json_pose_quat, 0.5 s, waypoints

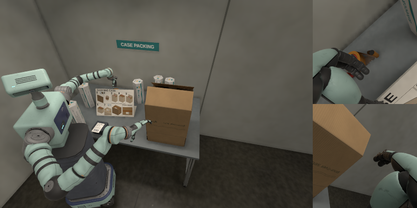R 590 -236 510, 36 22 -91, 77 48 42, 81, tips 12 -31 89, 17 110 90, 4 111 90. L 350 616 289, -6 -25 -97, -22 -94 25, 49, tips 13 -8 104, 18 -70 105, 3 -70 105. Base. Camera 590 -771 1157, 12 76 -64, 99 -16 0
{"right": {"position": [0.590, -0.236, 0.510], "rotation": [0.105, 0.476, 0.853, 0.186], "gripper": 0.081, "thumb": [0.012, -0.031, 0.089], "index": [0.017, 0.110, 0.090], "middle": [0.004, 0.111, 0.090]}, "left": {"position": [0.350, 0.616, 0.289], "rotation": [0.127, 0.985, -0.113, -0.014], "gripper": 0.049, "thumb": [0.013, -0.008, 0.104], "index": [0.018, -0.070, 0.105], "middle": [0.003, -0.070, 0.105]}, "base": [0.000, 0.000, 0.000]}

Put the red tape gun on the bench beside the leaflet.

{"right": {"position": [0.590, -0.236, 0.511], "thumb": [0.013, -0.031, 0.089]}, "left": {"position": [0.346, 0.595, 0.255], "rotation": [0.128, 0.986, -0.108, -0.014], "gripper": 0.032, "thumb": [0.013, -0.017, 0.104], "index": [0.018, -0.061, 0.105], "middle": [0.003, -0.060, 0.105]}}
